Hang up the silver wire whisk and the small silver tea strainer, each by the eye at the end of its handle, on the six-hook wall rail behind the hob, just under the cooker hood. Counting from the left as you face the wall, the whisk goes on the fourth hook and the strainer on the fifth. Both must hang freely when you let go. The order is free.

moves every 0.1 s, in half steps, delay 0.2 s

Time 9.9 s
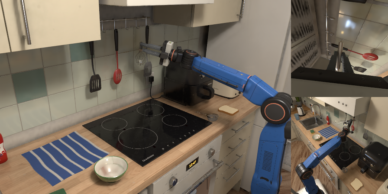C524 R497574595407482531488598518019

R468436497502490496500
R464426498501490494500
R465426506499492492500
R469432513499496492500
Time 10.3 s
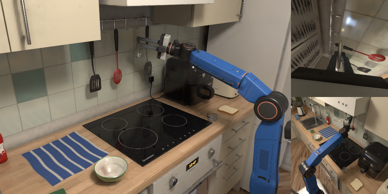C524 R491564595405485526489598518019

R478446518499500492500
R488460519497504494500
R494470516496504496500
R497480512498504498500
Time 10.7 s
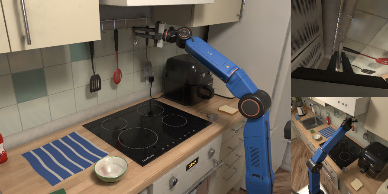C524 R486552599403492524496599516020

R499486506
R500492500500502500500
hold
hold
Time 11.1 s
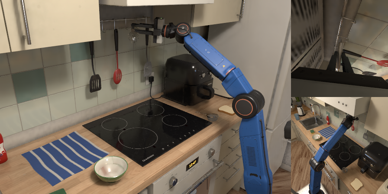C524 R485549602404494527498599515019

hold
R492500499
R484502502
R479502504
R484500502500498500500
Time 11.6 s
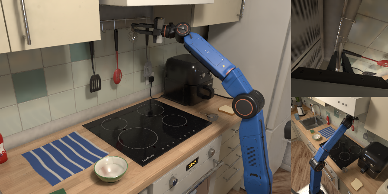C524 R484549602404494527498599515019

R486500503
R490500501
hold
hold
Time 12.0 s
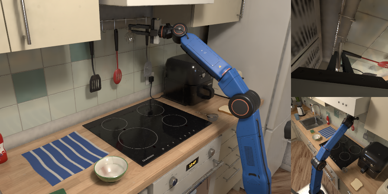C524 R480551603404495526499599515019

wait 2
R500496498
R500498498
R500500498500502500500
R500504496
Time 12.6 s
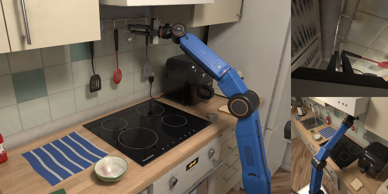C524 R480551603404495526499599515019

R498506496
R498506498
R498506496
R500506496
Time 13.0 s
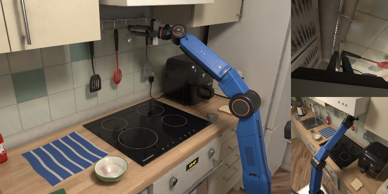C524 R480552603404494528499599515019

R500502496
hold
hold
R500504498510500501500
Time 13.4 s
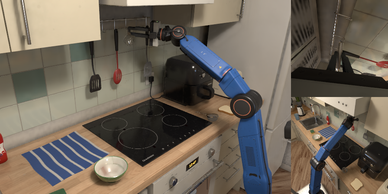C524 R480554603404495527499599515019

R500512500520500500500
R498516500526500501500
R498518500530502501500
R500518502534502499500
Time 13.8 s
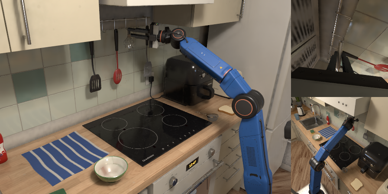C524 R479556604404492527499597524019

R498518504536502500500
R497516508536504500500
R499514508536504500500
R499512508536502500500
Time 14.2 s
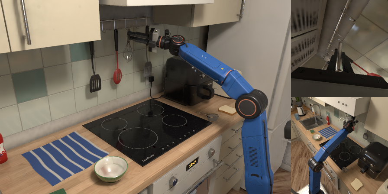C524 R479561605405485526499588548019

R499512510536502502500
R497512512538502502500
R497510512538502502500
R497508512536502500500
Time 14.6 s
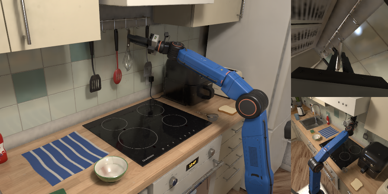C524 R479565608405478523500572570019

R497508512536504500500
R497506514536504500500
R496506516536502502500
R496504516536502502500
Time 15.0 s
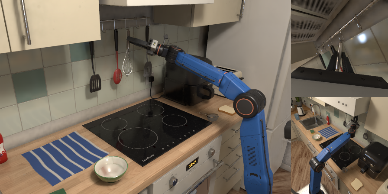C524 R478567611406472519503550586019

R496504518536502502500
R496502518536502500500
R494502517534502499500
R494500516530502501500
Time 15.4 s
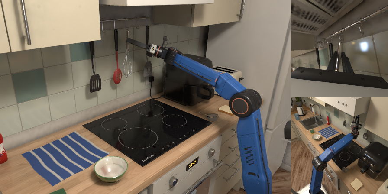C524 R477569616406467512504525597019

R493500513524502500500
R495498510518502500500
R495498506514502499500
hold
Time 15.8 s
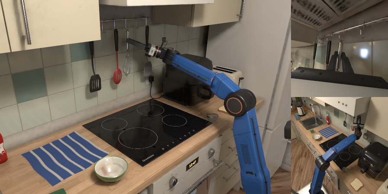C524 R476569620406465507505505600020

R498498498502500498500
hold
hold
R498498496500500500519
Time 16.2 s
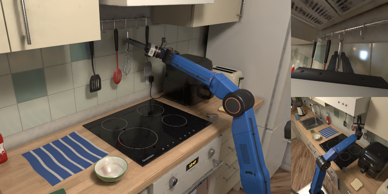C524 R476569621407465506506500600020

hold
R498498496500500498500
hold
hold
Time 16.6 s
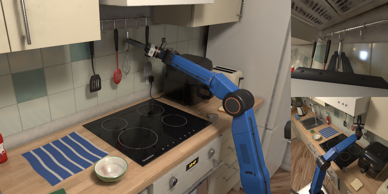C524 R476569621407464506506500600019

hold
hold
hold
R526500497494500499500
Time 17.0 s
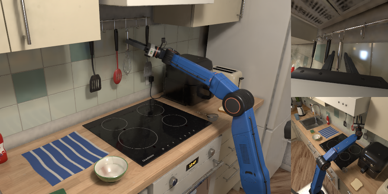C524 R476570621406465506506500600039

R551504495486500501500
R569506495467498505500
R566516499447496505500
R563518496433496507500
R557522498427496509500
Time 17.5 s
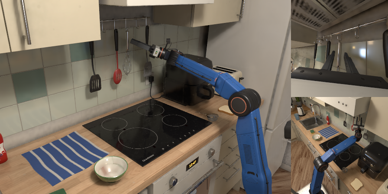C524 R485571621407465509505512599039

R548526499423496510500
R544530499422498512500
R541532496424498514500
R541534496424498516500
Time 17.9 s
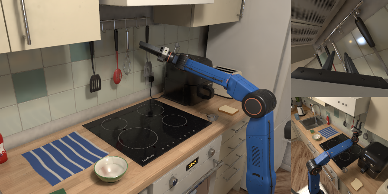C524 R497577621409467524499561579039

R541538496424500518500
R543540496425502522500
R545542497427504525500
R547542497427506525500
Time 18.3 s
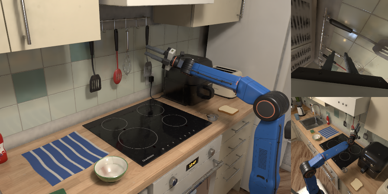C524 R506585621413473541487593533039

R549538495427506529500
R549540495428508531500
R549542495430510531500
R551542493432510533500
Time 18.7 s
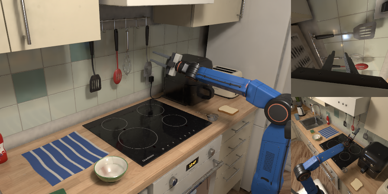C524 R516595620419482556467593482039

R551542493432512535500
R553540493434514537500
R551538491436516538500
R550540487436518540500
